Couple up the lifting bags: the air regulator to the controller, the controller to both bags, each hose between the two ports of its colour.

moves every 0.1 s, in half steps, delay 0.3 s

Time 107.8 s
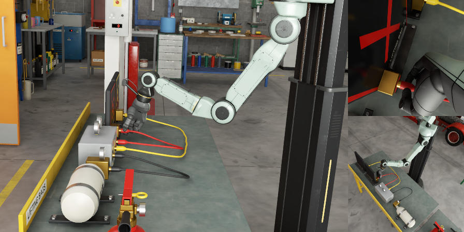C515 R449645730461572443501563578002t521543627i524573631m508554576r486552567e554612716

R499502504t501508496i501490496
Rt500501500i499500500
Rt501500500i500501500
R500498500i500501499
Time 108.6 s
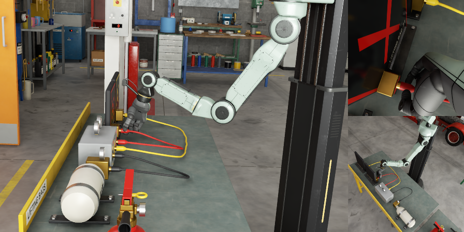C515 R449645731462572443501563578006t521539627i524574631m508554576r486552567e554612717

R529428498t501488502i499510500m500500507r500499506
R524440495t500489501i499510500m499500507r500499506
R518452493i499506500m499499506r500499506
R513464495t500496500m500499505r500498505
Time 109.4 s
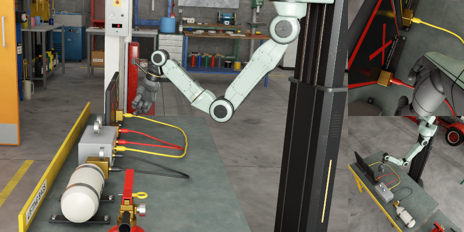C515 R459621731461572443501562578029t522523628i522590630m508552589r487549579e553611718

hold
hold
hold
hold
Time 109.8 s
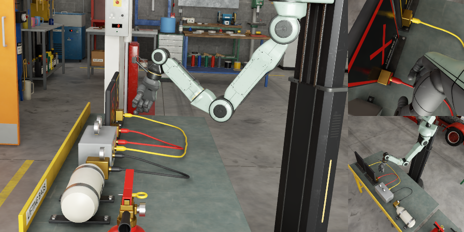C515 R459621731462572443501563578029t522523628i522590630m508552589r487548579e552611718

hold
hold
hold
hold
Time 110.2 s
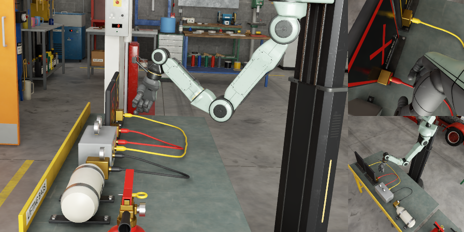C515 R459621731462572443501563578029t522523628i522590630m508552589r487548579e552611718

hold
hold
hold
hold
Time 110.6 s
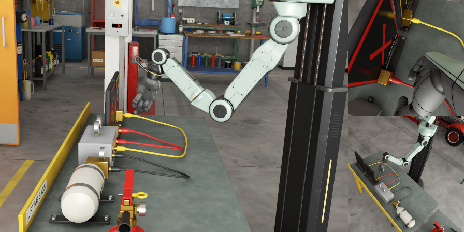C515 R459621731462572443501563578029t522523628i522590630m508552589r487548579e552611718

done
